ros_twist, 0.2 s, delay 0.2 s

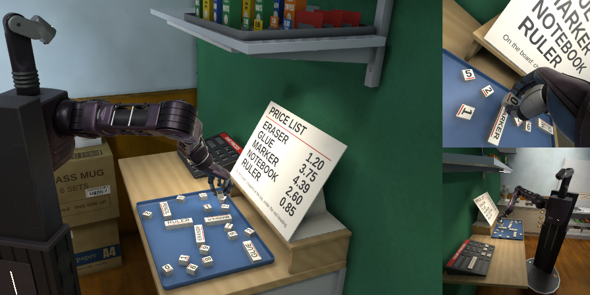R 215 -520 100, -7 -3 -100, 33 -94 0, 17, tips 13 24 104, 20 54 106, 5 55 105, -8 36 47, -18 35 43. Base. Camera -894 -723 758, 90 16 -40, 18 -98 1

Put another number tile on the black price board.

twist: {linear: {x: 0.223, y: 0.120, z: 0.018}, angular: {x: -0.02, y: 0.21, z: 1.23}}
gripper: {position: 0.003}
thumb: {thumb_x: 0.000, thumb_y: 0.000, thumb_z: 0.000}
index: {index_x: 0.000, index_y: 0.000, index_z: 0.000}
middle: {middle_x: 0.000, middle_y: 0.000, middle_z: 0.000}
ring: {ring_x: 0.000, ring_y: 0.000, ring_z: 0.000}
little: {little_x: 0.000, little_y: 0.000, little_z: 0.000}
cmd_vel: {linear: {x: 0.000, y: 0.000}, angular: {z: 0.00}}
